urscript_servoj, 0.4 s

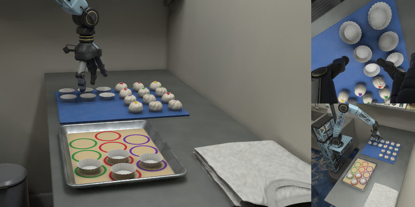R joints -24 17 5 116 -1 46 -30, 549 274 83, 2 3 -100, 50 86 3, 79, tips 0 -52 176, 30 125 157, 0 50 178, -30 123 159. Torso joints 383. Base. Camera 367 -1397 523, 26 92 -30, 96 -27 3
servoj([-0.4249, 0.2906, 0.0904, 2.0223, -0.0133, 0.8030, -0.5234])
rq_move(123)
set_thumb([0.000, -0.052, 0.176])
set_index([0.030, 0.125, 0.157])
set_middle([0.000, 0.050, 0.178])
set_ring([-0.030, 0.123, 0.159])
set_torso([0.383])
set_base([0.000, 0.000, 0.0000])

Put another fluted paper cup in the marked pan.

servoj([-0.4245, 0.3393, 0.0898, 2.0516, -0.0207, 0.7246, -0.5199])
rq_move(129)
set_thumb([0.000, -0.051, 0.176])
set_index([0.030, 0.123, 0.158])
set_middle([0.000, 0.048, 0.178])
set_ring([-0.030, 0.123, 0.158])
set_base([0.000, 0.000, -0.0003])
